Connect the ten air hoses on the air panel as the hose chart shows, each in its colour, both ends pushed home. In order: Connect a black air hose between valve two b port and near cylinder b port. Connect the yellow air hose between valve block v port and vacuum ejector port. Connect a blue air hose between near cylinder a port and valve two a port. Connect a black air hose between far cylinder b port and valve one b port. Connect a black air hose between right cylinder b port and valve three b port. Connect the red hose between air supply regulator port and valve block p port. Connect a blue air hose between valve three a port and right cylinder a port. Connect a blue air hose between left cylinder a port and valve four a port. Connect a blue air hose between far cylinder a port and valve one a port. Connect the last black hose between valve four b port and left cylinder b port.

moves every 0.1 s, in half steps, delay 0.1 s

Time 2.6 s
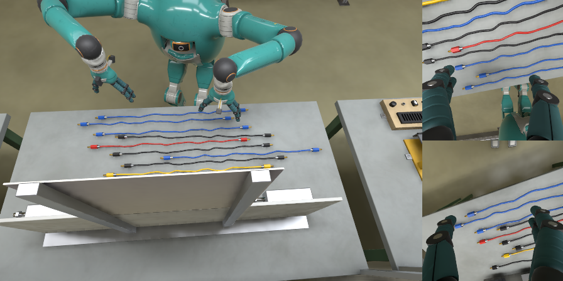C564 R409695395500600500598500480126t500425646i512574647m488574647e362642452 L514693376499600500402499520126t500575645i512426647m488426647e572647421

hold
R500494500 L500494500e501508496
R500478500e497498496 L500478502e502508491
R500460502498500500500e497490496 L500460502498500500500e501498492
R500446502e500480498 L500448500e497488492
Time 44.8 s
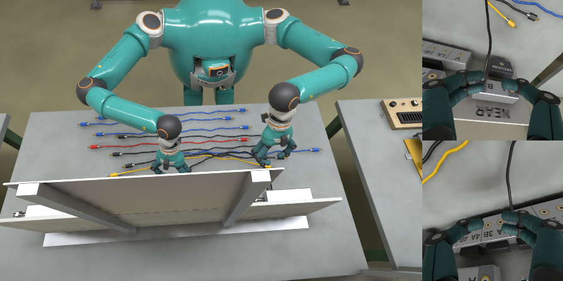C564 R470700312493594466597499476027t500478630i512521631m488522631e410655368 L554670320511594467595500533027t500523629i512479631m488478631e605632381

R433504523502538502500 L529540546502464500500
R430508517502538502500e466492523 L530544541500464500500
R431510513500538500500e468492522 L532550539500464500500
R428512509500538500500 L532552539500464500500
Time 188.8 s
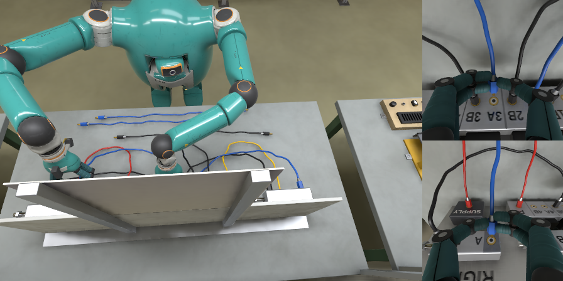C564 R403683301505596473599500515007t500486631i512509631m488512632e355634376 L473713306503596473600497500007t500514631i512491630m488489632e530653367

R497492507500504500500 L504472530498486500500
R496488511500508500500 L504460544498480500500e519468505
R493484516500510500500 L505448560500476500500e524458508
R491482516500512500500 L507440572500470500500t500483488i500511493m500516491
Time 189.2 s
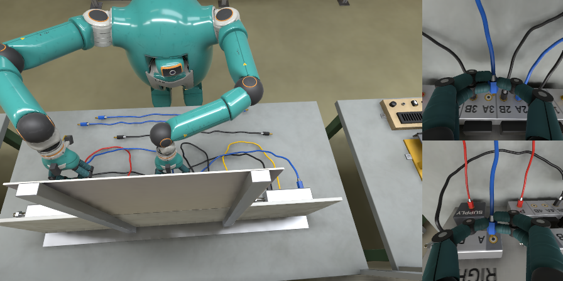C564 R402682303503596473599500511007t500486631i512509631m488512632e354633377 L474706314506596472599497512007t500514631i512491630m488489632e533649368

R491482518500512500500 L508434578500468498500
R491480520500512502500 L508432578500466498500t500481487i500513492m500517490
R491482520500514502500 L509432580500466500500t500480485i500514491m500519489
R491484520500514500500 L509432580500466500500t500479484i500515490m500519488
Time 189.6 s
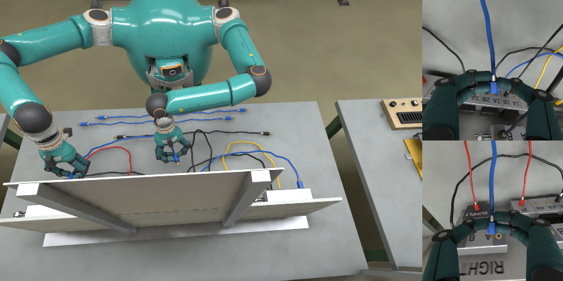C564 R400677307500596472600500502007t500486631i512509631m488512632e352631379 L475692331513595473594497535007t500514631i512491630m488489632e538640370

R491484520500512500500 L509430580502466498500e501438516
R490484520500512500500 L509432580502466498500e498418525
R488486523500514500500 L518436574500464498500e502410534
R486486525500516500500 L528442566500464498500e512426534
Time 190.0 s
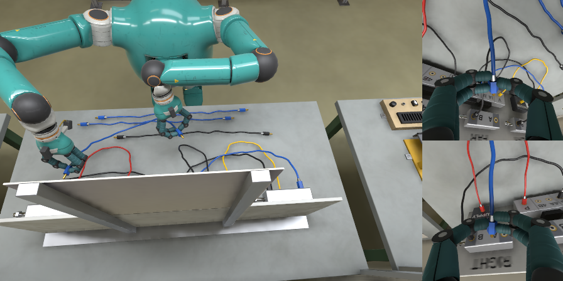C564 R398674311497596472600500492007t500486631i512509631m488512632e350629382 L478677348520595476582497558007t500514631i512491630m488489632e539627374

R483484538500522500500 L536454550502468500500e520444533
R477484551500528502500e489490516 L541470533502472500500e526458532
R471482562498532500500t500517489i500488493e470490538 L544480518500476500500e530470529
R464496572500536500500t500518487i500487492m500483490 L551494511502478500500t500480485i500514491m500518489
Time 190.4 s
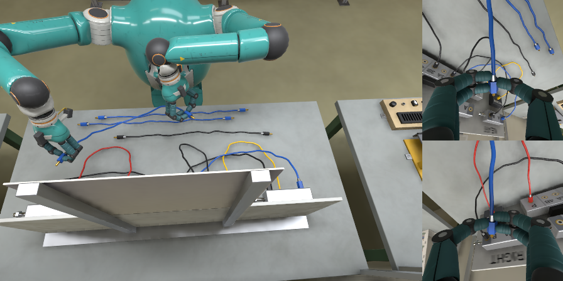C564 R394671320491596472596501474007t500486631i512509631m488512632e346626387 L486669358525595481566497575007t500514631i512491630m488489632e543613381

R463488572498536500500t500520485i500485490m500481489 L554488504500478498500t500483488i500511493m500515491
R465500574500536502500t500521485 L557500500500478498500t500484489i500510494m500515492
R466510569502536502500t500520486i500486491m500482490 L557510500500478500500
R467516563502538500500t500520485i500485490m500481489 L553516500500478500500
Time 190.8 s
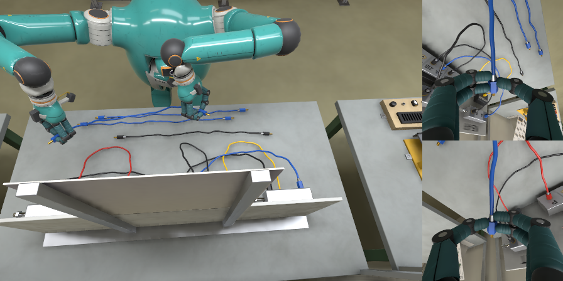C564 R385670337483595474586501448007t500486631i512509631m488512632e338625397 L498668359529595485553497585007t500514631i512491630m488489632e552612386

R470526556500538500500t500521484 L545524504498478498500
R475538549500536500500t500518487i500487491m500483490 L540532507498478498500
R479550542500536502500t500516489i500489493m500485492 L536542510500476498500
R484560534500536502500 L531552513500476498500
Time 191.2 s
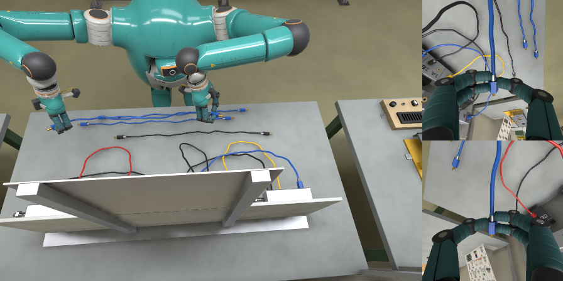C564 R379676349476595479568501427007t500486631i512509631m488512632e333627405 L508674360531594489538498593007t500514631i512491630m488489632e560616389

R487570527500536500500 L526560518500476500500e514518501
R488578523500538500500 L520566519498476500500e516522499
R490582520498538500500e500516490 L516570521498474500500e511524494
R491582518498536500500e502514487 L514574522500474500500
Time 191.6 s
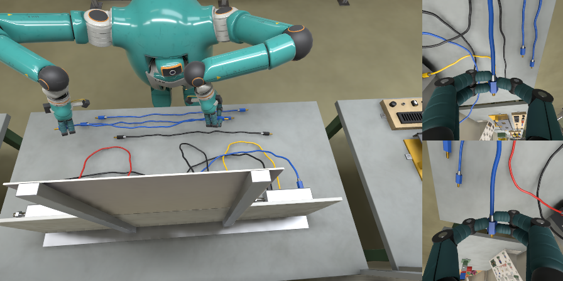C564 R376692355470595487545501411007t500486631i512509631m488512632e332630405 L513688364533594495520499598007t500514631i512491631m488489632e564620389

R491582518500534500500t500517488i500488492m500484491 L516572521498476500500t500483488i500511493m500516491
R491586518500534500500t500516489i500488493 L516572521500478500500m500515491
R492574514498528500500i500489493m500485492 L515560517500482500500t500484489
R494564511498522500500 L514550512498486500500
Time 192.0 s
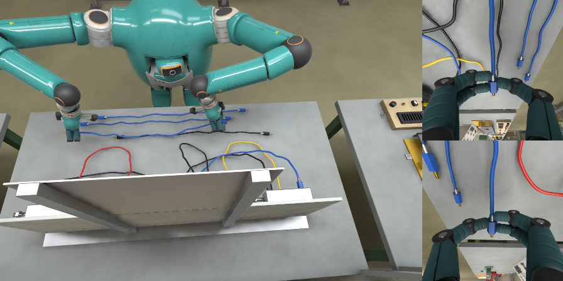C564 R374710359467594494520501402007t500486631i512509631m488512632e332634402 L517703369534594500502499600007t500514631i512491630m488489632e566627387

R496554509500516500500 L514542510498490500500
R497546507500510500500 L512536508500492500500
R498542502500506500500 L511532506500494500500
R500542502500506500500 L511528504500496500500
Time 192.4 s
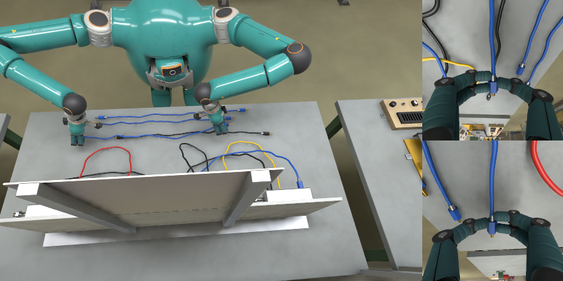C564 R373722361466594497510500400007t500486631i512509631m488512632e333639399 L520712371534594502494500600007t500514631i512491630m488489632e567632386

R500534502 L511522502
R500524500 L508514501
R500512500 L504508501
hold
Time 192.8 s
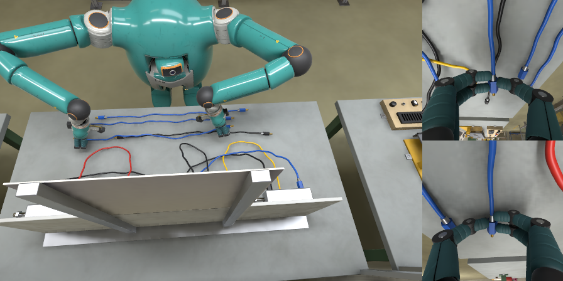C564 R373728361466594498507500400007t500486631i512509631m488512632e334642396 L522716371534594503493500600007t500514631i512491630m488489632e569635386

Rt500518488i500487493m500483491
Rt500519486i500486491m500482489
Rt500520486m500481489
Rt500514490i500492494m500488492
Rt500502496i500503498m500500497
Rt500492500i500512500m500509499
Rt500490501i500513501m500510500
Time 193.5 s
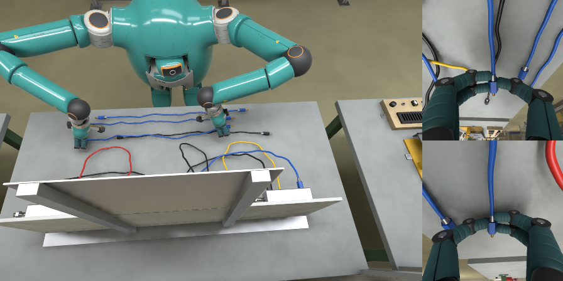C564 R373728361466594498507500400008t500486630i512510630m488512631e333642396 L522717372534594503493500600007t500514631i512491630m488489632e569635387

Rt500490502i500511501m500509500
Rt500496500i500509502m500504500
Rt500500499m500501500
Ri500505502
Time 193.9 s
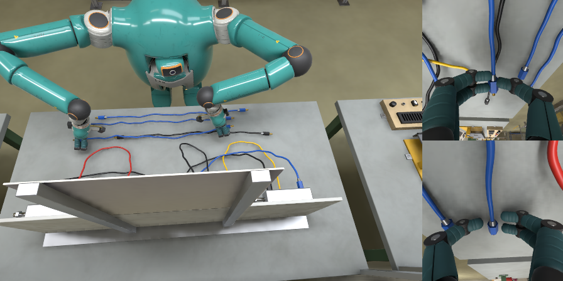C564 R373728361466594498508500400028t500476630i512521629m488522631e333642396 L522717372534594503493500600007t500514631i512491630m488489632e569635387

hold
hold
Ri500503502
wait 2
R498502498500500498500i500502503
R496500499499500496500
R494500499501498492500
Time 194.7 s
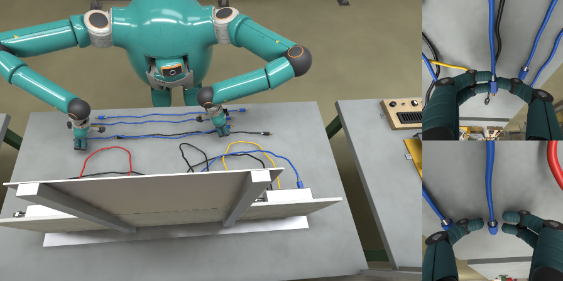C564 R373728361466594497508500400028t500477629i512523630m488522631e333642397 L522717372534594503493500600007t500514631i512491630m488489632e569635387

R494500499502498489500
R494500499502500489500i500501502
R496500499501500494500
Ri500500501
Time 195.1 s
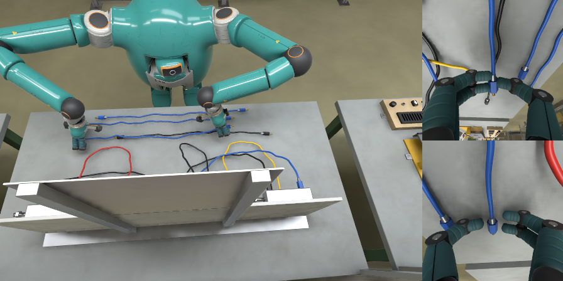C564 R372728361473596498509500400028t500477629i512523632m488522631e331641401 L522717372534594503493500600007t500514631i512491630m488489632e569635387

hold
Ri500499500
hold
Rt500504500i500494499m500496500
Rt500505500i500493499m500495500
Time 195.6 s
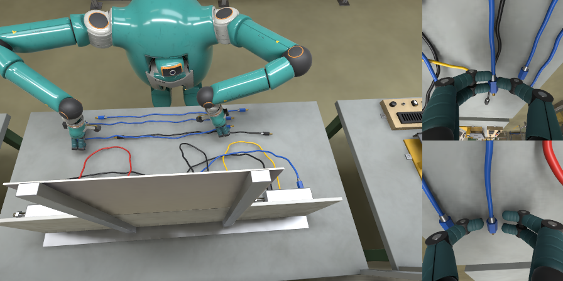C564 R372728361474597498509500400028t500477629i512523632m488522631e331641401 L522717372534594503493500600007t500514631i512491630m488489632e569635387

Ri500493499m500495500
Rt500503500i500494499m500495500
Rt500502500i500494499m500495500
Rt500503500i500495500m500495500
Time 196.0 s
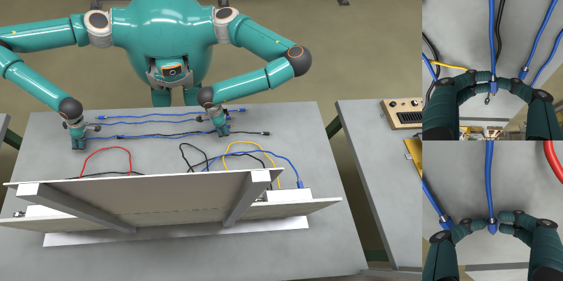C564 R372728361474597498509500400016t500482630i512515631m488516631e331641401 L522717372534594503493500600007t500514631i512491630m488489632e569635387

Rt500503500i500495500m500495500
Rt500499500i500495500m500499500
Rt500503498i500497498m500497498
Rt500511493i500492495m500491495
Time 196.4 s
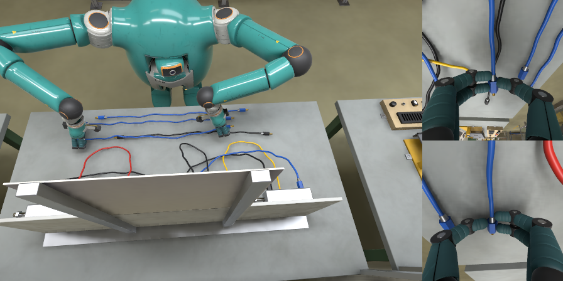C564 R372728361474597498509500400011t500483630i512510631m488513631e331641401 L522717372534594503493500600007t500514631i512491630m488489632e569635387

Rt500518488i500487491m500485491
Rt500519487i500485490m500483490
Rt500519487i500486491
Ri500486491
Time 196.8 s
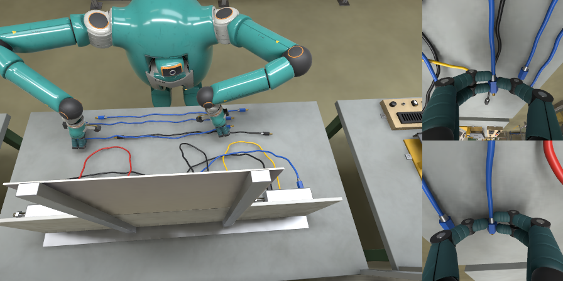C564 R372728361474597498509500400008t500485629i512508630m488512631e331641401 L522717372534594503493500600007t500514631i512491630m488489632e569635387

Rt500520487
hold
hold
R502492500500498498500 L497498496
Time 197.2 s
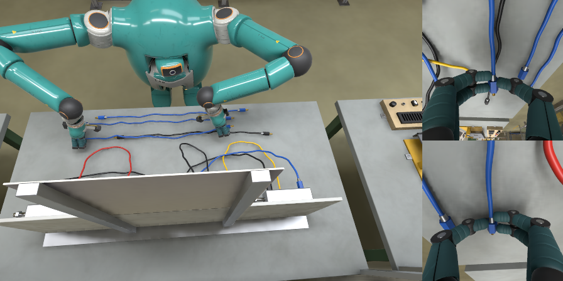C564 R372728361474597498509500400008t500485630i512508630m488513631e331641401 L522717372534594503493500600007t500514631i512491630m488489632e569635387

R504480499 L497494492500502500500
R516464499500496500500 L502488487500506502500
R535454500500490502500e514484487 L513484483500510502500
R564456494500482500500e526486463 L542482484500516500500
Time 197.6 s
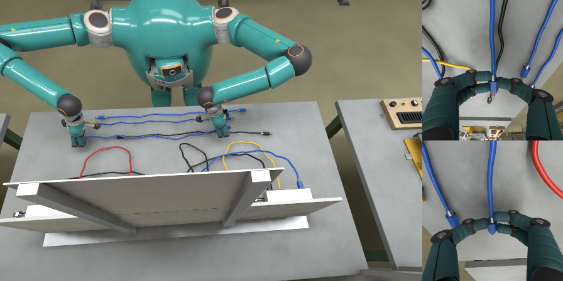C564 R374723361475597497511500401007t500486630i512508630m488512631e331639402 L522715370534594502496499600007t500514631i512491630m488489632e569635387

R588466492500478500500i500484490m500482490e538496440 L570480485500518500500
R602474491500474502500e549498426 L587480486502518500500
R606476492500472502500 L591480487502520500500
R606474491498474500500 L591476487500520500500
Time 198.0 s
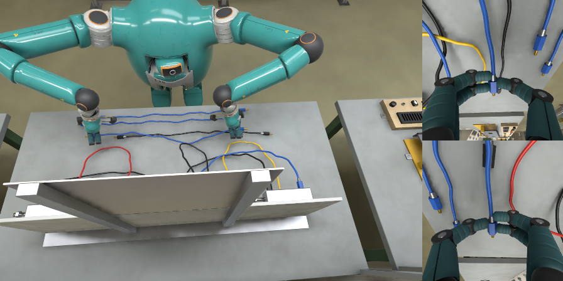C564 R393715359475596492529500404007t500486630i512508631m488512631e339638390 L537710366534594498510499600007t500514631i512491630m488489632e579632397

R604476493500474500500 L592480489500520500500
R604474491500472500500t500520486 L593478487500520500500
R604474491498472500500e585490442 L593480487502518500500
R604474491498474500500e588486449 L591480487502518500500
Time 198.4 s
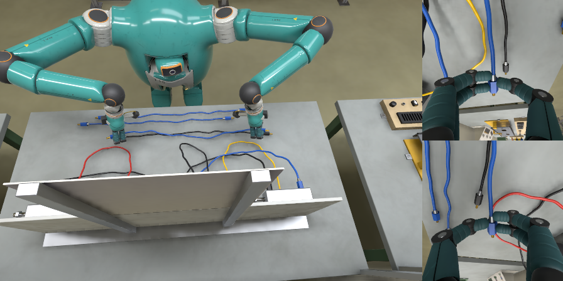C564 R416710357476596486548499412007t500486630i512508631m488512631e355637375 L558706364532594494524498597007t500514631i512491630m488489632e589631415

R604474491500474500500e590488457 L589478488500520500500
R604472491500472498500e589488465 L589474488500520500500
R600478492500472500500e588490471 L586478490502520500500
R595470488498472500500 L572466491502524500500
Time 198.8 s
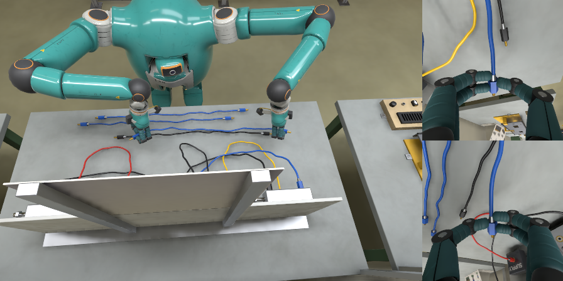C564 R439704354479596481565499424007t500486630i512508631m488512631e375635365 L577701361530595490538497593007t500514631i512491630m488489632e594632429

R587464484498470498500 L548452493502528500500
R554470486498476500500 L498442500502530502500
R522474486498484500500 L450432507502530500500
R500478488500488498500 L421432511502528500500
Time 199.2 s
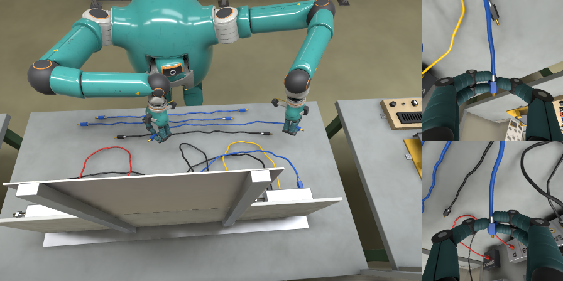C564 R455697351483596477578499438007t500486630i512508631m488512631e390632362 L582690360527595486556497583007t500514631i512491630m488489632e595631437

R488482488500490498500 L413438512502524500500t500483488m500516491
R481482487498492500500 L410442511502522502500t500481487i500513492m500517490
R477480486498490500500 L410444509502522502500t500480485i500514491m500519489
R473476485500490500500 L407452501502522502500t500479484i500515490m500519488
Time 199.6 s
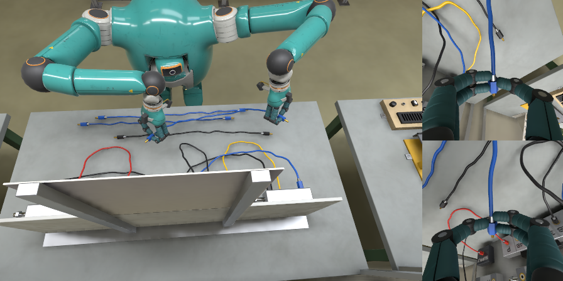C564 R452693348485596475583498444007t500486630i512508631m488512631e387630363 L563677363524595482571496570007t500514631i512491631m488489632e594628434

R468474483500490500500 L402462490502524502500e473470440
R466476484500488502500 L400474476502524502500t500480486i500514491m500518489
R469478485500488502500 L402486465502524502500t500482487i500512492m500517490
R471480485500490500500 L404500455502522502500t500484489i500511493m500515491
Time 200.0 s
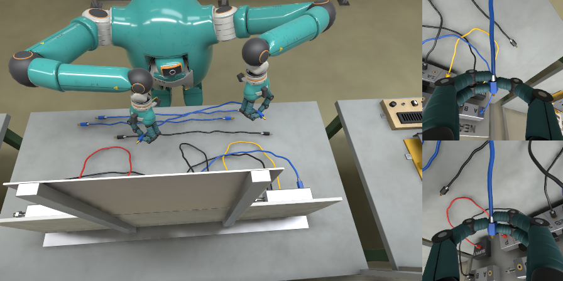C564 R445688345487596474587499451007t500486630i512508631m488512631e379628365 L542669359520596479582495557007t500514631i512491631m488489632e588622421

R468476483498490500500 L407508448502522502500e447482420
R466476484498490500500 L407510446500522502500
R465476484500490500500 L409508446500522502500t500483488m500516491
R465476484500488502500 L409510446500522502500t500483489
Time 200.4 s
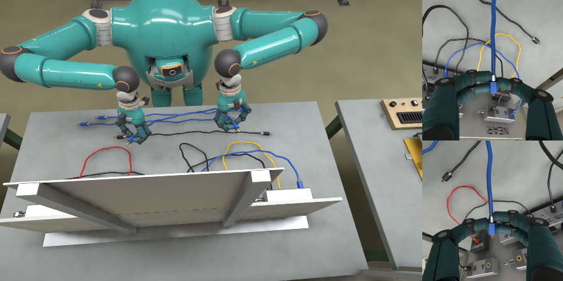C564 R438683341489595472591499458007t500486630i512508631m488512631e372627368 L521670348516596477591495542007t500514631i512491631m488489632e577619403

R464476482498488502500 L409512446500522502500t500484489m500515491
R464476482498488500500 L409510446500522502500t500483488m500516491
R462476483500488500500 L409510446500522502500t500483489e425502445
R464480480500488500500 L409510446500522502500t500484489m500515491e422502451
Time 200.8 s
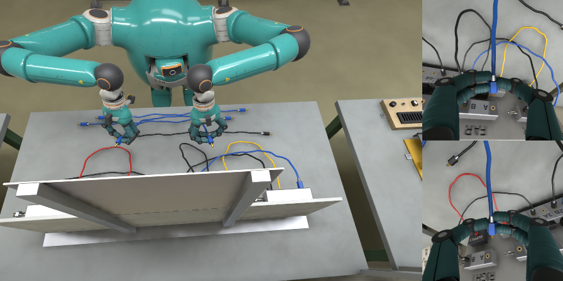C564 R430678338491595471594499467007t500486630i512508631m488512631e364626372 L501673336511597476596496526007t500514631i512491631m488489632e561619388

R466484480500488500500e473496519 L409510446500522502500t500482487i500512492m500517490
R466488480500488502500e473494519 L411514445500522502500t500480486i500514491m500518489
R465486474498488500500 L415516447500522502500t500479484i500515490m500519488
R454492462498484500500 L430538450500518500500
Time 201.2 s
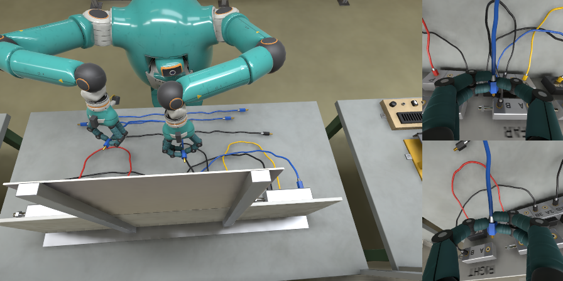C564 R423674333493595471597499476007t500486630i512508631m488512631e358625377 L481675323506597476599496510007t500514631i512491631m488489632e543621377

R443498447498478502500 L447560453500514500500
R441514434498474502500 L472580460498508502500
R443528421498472500500 L492594467498504502500
R448536418498474500500 L503598471e491550485
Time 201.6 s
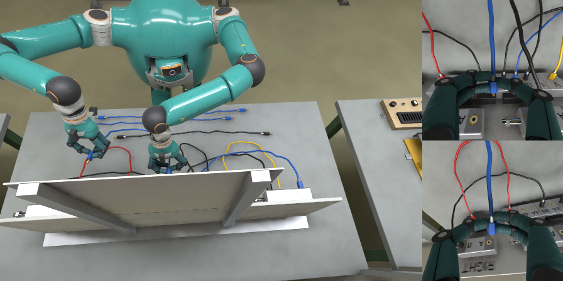C564 R411676321498595469600500493007t500486630i512508631m488512631e351628380 L472689314504597476600497501007t500514631i512491631m488489632e531630371

R456536419498476502500 L505594471t500482487i500512492m500517490e488548488
R473528434498482502500 L503580471t500483488i500511493m500516491e486544490
R489520451498490500500 L501564473500502500500
R498512470498496500500 L502542479t500483489
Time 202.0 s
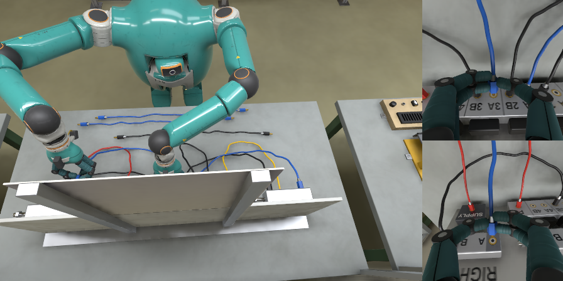C564 R403682305502595469600500508007t500486630i512508631m488512631e351634378 L472708307504597476600497501007t500514631i512491631m488489632e528641368

R501504484498498500500 L500522488t500484489m500515491
R501500492 L501510496
L500504498
R500500498 L500500498
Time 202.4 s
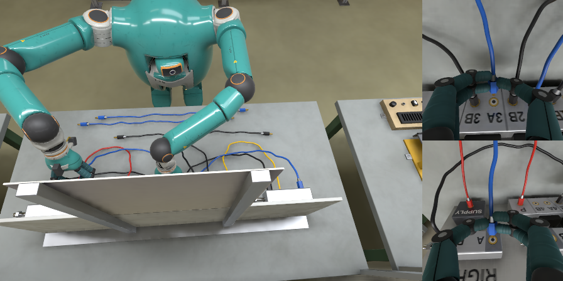C564 R403684301503595469600500510007t500486630i512508631m488512631e353635376 L473713305504597476600496500007t500514631i512491631m488489632e526645367

hold
L500500500
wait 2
R500498502 L501494508500496500500
R499496504500502500500 L503486518500492500500
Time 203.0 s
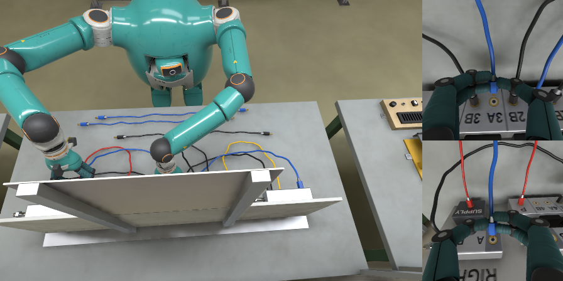C564 R403684301503595468600500509007t500486630i512508631m488512631e353635376 L473713305504597476600496500007t500514631i512491631m488489632e526645367

R498490509500506500500 L504470532498488500500
R494486511500508500500 L505458548498480500500
R493482516500510500500 L506446566500474498500
R493482518500512500500 L508436576500468498500t500483488m500516491e525444516
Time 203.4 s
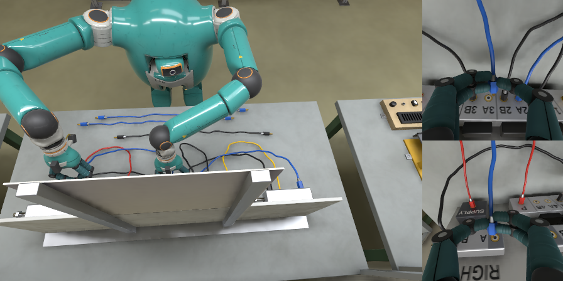C564 R402681303501595468600500505007t500486630i512508631m488512631e352634377 L473706313506597475599497513007t500514631i512491631m488489632e530640368

R491482520500512500500 L509430580500466498500t500481487i500513492m500517490e522436520
R490482520500512500500 L511430583500466498500t500480485i500514491m500519488
R490480520500512500500 L509428584500464498500t500479484i500515490
R490484520502512500500 L509432584500464498500
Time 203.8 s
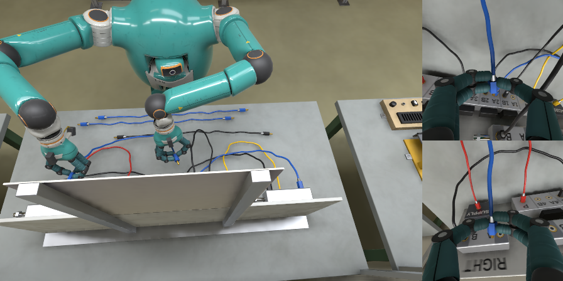C564 R400677307498595468600500496007t500486630i512508631m488512631e350632380 L476691331513596476593496537007t500514631i512491631m488489632e535628372

R491484520502512500500 L509430584500466498500
R490486522500514500500 L513430581500464498500e507444527
R488486523500514500500e493492507 L522434575500462498500e512446530
R487486527500516500500e489488516 L532444565500462498500e520456531
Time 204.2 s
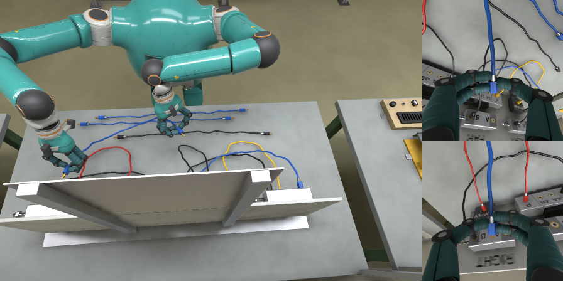C564 R398674312495595468599500486007t500486630i512508631m488512631e348630382 L478676349520596479580497560007t500514631i512491631m488489632e538617378

R480486544500524500500 L541462545502468498500e525472526
R469476563500534500500 L546472526500474498500
R463486574502538500500 L552486515500476498500t500480486i500514491m500518489
R462492578500538500500 L556490506500476500500t500483489i500511493m500516491
